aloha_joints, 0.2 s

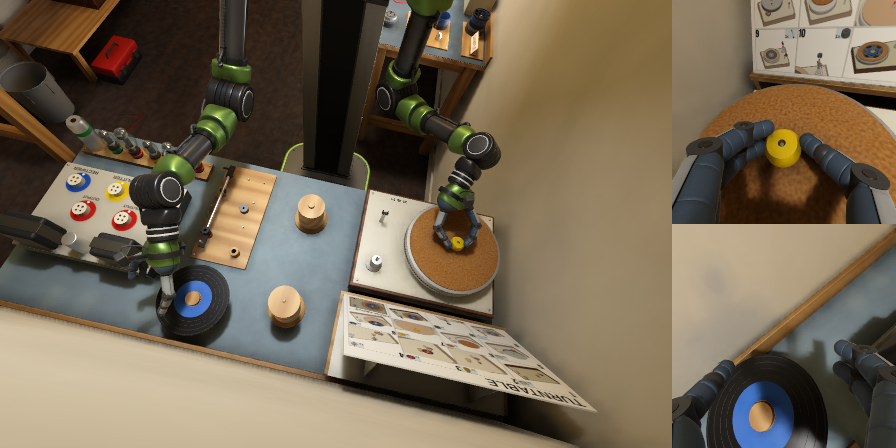R joints 4 25 83 26 -52 104, 788 -266 149, 60 -30 -74, -57 -81 -14, 98, tips 0 -58 145, 12 57 147, -12 57 147. L joints 42 -9 123 51 -85 46, 504 434 146, 77 33 -54, 26 -94 -20, 28, tips 0 24 146, 12 -18 146, -12 -25 146. Torso joints 612. Base. Camera 862 110 889, -41 0 -91, -19 98 9
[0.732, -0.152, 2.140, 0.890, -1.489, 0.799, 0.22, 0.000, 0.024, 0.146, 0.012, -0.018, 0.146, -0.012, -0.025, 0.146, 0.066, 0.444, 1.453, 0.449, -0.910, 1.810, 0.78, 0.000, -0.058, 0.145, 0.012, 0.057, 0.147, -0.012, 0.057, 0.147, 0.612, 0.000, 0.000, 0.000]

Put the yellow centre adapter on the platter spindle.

[0.733, -0.157, 2.122, 0.892, -1.475, 0.780, 0.10, 0.000, 0.019, 0.145, 0.012, -0.018, 0.146, -0.012, -0.016, 0.144, 0.066, 0.444, 1.453, 0.449, -0.910, 1.810, 0.77, 0.000, -0.058, 0.145, 0.012, 0.057, 0.147, -0.012, 0.057, 0.147, 0.612, 0.000, 0.000, 0.000]
